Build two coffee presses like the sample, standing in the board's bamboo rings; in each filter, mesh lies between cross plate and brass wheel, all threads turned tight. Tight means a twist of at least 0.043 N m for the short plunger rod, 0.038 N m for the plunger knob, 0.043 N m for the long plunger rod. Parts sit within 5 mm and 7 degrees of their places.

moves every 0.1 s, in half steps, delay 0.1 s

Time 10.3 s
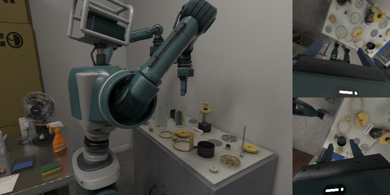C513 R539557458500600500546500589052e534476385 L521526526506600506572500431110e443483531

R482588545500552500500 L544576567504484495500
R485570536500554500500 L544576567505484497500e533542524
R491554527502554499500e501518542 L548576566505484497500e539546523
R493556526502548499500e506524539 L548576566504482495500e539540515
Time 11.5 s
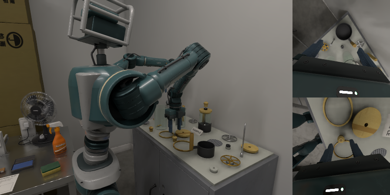C513 R533610473500600500584500554052e544507415 L548575566508598519593499464110e471512536

R500512500 L530594538
L522600526502500499500
L515602519
L509590511
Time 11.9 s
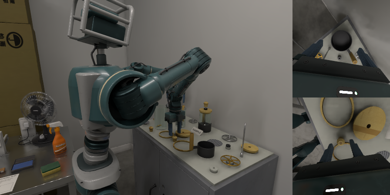C513 R533610473500600500584500554052e544508415 L552595572508598519594500465110e480528533

L504570502
L502538499
hold
hold
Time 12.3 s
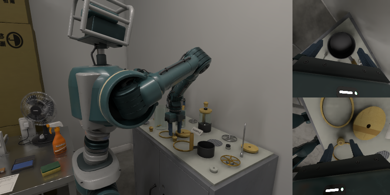C513 R533610473500600500584500554052e544508415 L553604572508598519594499465110e482534531

L500498500
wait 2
R498520497500500500488e509518499 L501518497
R497540495e516538499 L501536494
R498542497501502502500e514540500 L503538493
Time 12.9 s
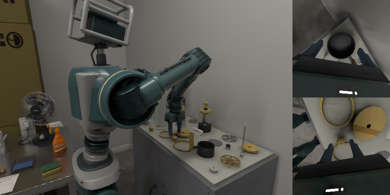C513 R532613472500600500584500554047e546512415 L553607572508598519594499465110e483536531

R500530500e509528499 L502526499
R500516500502500499500e504514499
Re502504499 L500504500
hold
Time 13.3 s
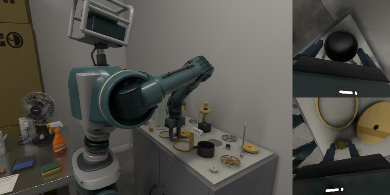C513 R533618472500600501585500553040e547516415 L553611572508598519594499465110e483538530

hold
R500498500500500500460 L500498500500500500460
L500498500500500500460
L498500501500500500460
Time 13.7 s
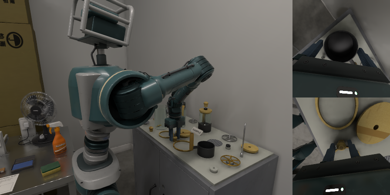C513 R533618472500600501585500553031e547516415 L553611571508598519594499465104e483538530

L500500500500500500460
L500500500500500500490
L500500500500500500490
L500500500500500500490
hold
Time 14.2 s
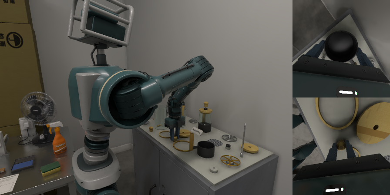C513 R533618472500600501585500553027e547516415 L553611571508598519594499465097e483538530

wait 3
R503470501
R507442500
R523438502
R541452504
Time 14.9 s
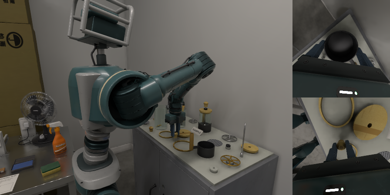C513 R535609472500600501585499553027e547511411 L553611571508598520594499465097e483538530

R568472508
R588492510
R599504509
R599508509
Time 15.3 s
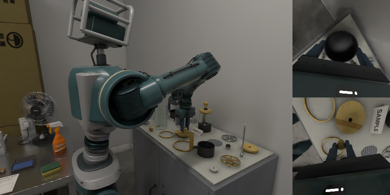C513 R552606474500600501585500553027e551515407 L553611571508598520594499465097e483538530

R584512507
R561518506
R534530504
R514538503
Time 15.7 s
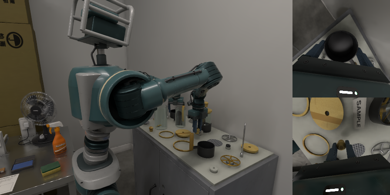C513 R566611476500600501585500553027e552523408 L553611571508598519594499465097e483538530

R504526502
hold
R500500500
hold
hold
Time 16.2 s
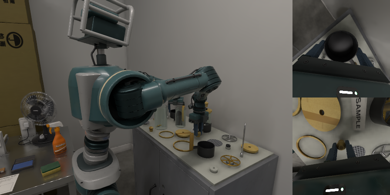C513 R567613476500600501585499553027e552525409 L553611571508598519594499465097e483538530

R502514499
R502526499
R500528500
R501518502e503522501
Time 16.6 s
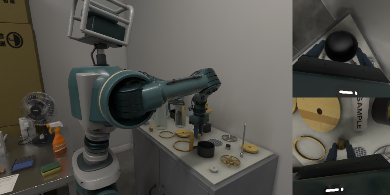C513 R567617476500600501585499553027e552528410 L553611571508598520594499465097e483538530

R500510500
R502502499500500500511
hold
R500502500
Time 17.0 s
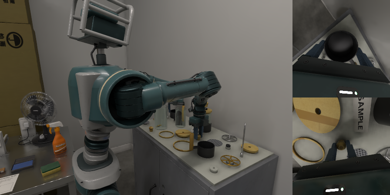C513 R567619476500600501584499554038e553530409 L553611571508598519594499465097e483538530

hold
hold
hold
R500472500 L500470500
R502442499 L500438500
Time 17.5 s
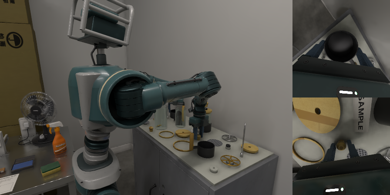C513 R567617476500600501584500554038e553529409 L553609571508598520593500464097e483537531

R511420491 L498406501
R520418482 L499394498
R535428470 L500386500
R551446457 L499388496
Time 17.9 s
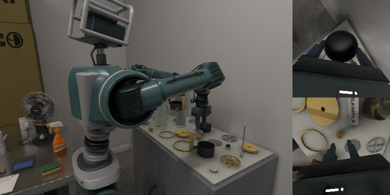C513 R571600472500600501584499554038e554519403 L553587572508598520593499464097e480524533

R565464446 L499392484
R572476439 L498402468e486438493
R577484435 L497424447500498500500
R577486435 L495448430500494500500
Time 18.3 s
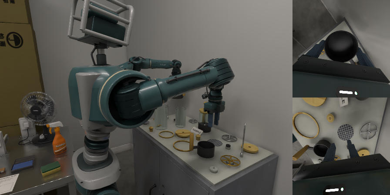C513 R587594460500600501584499554038e557518393 L552567565508598520594499465097e476512532

R575486436 L492476419500482500500
R570486440e506502472 L491496413498470501500
R558488453e502498484 L491514403498468501500
R540492467e502500492 L492522396499472498500
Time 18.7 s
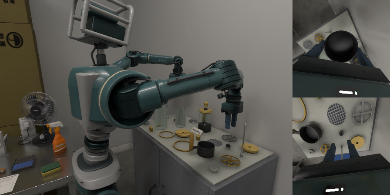C513 R602591447500600501584499553038e559519387 L551565545504598521598500482097e474504530

R520496482e502504496 L492526393499474498500
L491526391498474501500
L491526391498476501500
L491526391499476498500
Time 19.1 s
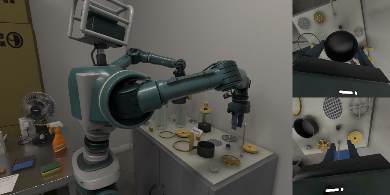C513 R604590445500600501584499554038e559519386 L549570522500598521600499501097e477501526

R500500500 L491526391499476498500e530486461
L491526391500476500500
L491526391500476500500
L493526390497476499500
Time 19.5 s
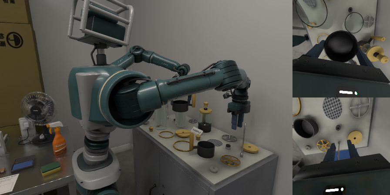C513 R604590445501600501584499554038e559519386 L546576498497598521598499518097e484499516

L493526390497476499500
L492526396500476500500
L491522410500472500500e530500444
L494522425499470498500
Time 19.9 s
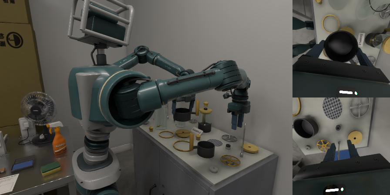C513 R604591445501600501584499554038e559519386 L544582476493598520593499537097e492500505

L495532427499478498500
L493552423500488500500
L495574434500494500500
L497590452e533566478
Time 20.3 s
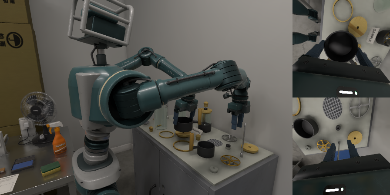C513 R604590445501600501584499554038e559519386 L543593461491598519588499548097e498505494

L497586473e527580504
R501500502 L499568491e517566508
L500538500
hold
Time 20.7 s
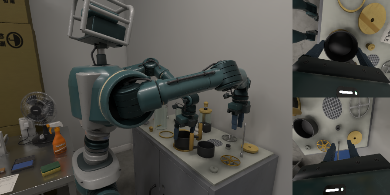C513 R604591445501600501584499554038e559519386 L543608458491598518588499548097e502518495

hold
L500498500
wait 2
L502504499
L502508499
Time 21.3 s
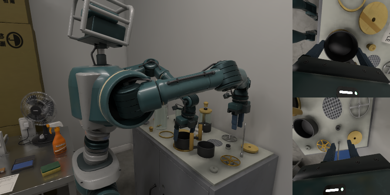C513 R604590445501600501584499554038e559519386 L543608457491598518588499548097e502519494

L502508499
hold
hold
hold
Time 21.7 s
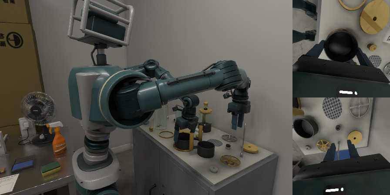C513 R604590445501600501584499554038e559519386 L543609457491598519588499548097e503519494

L498504501
L498510501
hold
hold
L500500500
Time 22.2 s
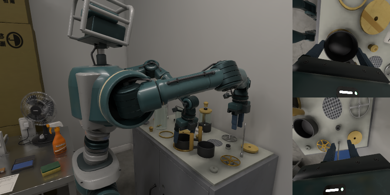C513 R604590445501600501584499554038e559519386 L543611457491598518588499548097e503520494

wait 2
L500504500
L499506498e502516506
L500506500e500512507
L500504500500500500510
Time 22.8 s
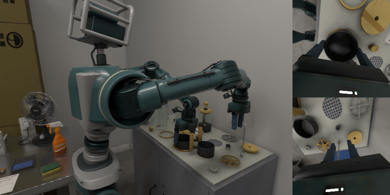C513 R604590445501600501584499554038e559519386 L543611457491598519588499548097e503522495

hold
hold
hold
hold
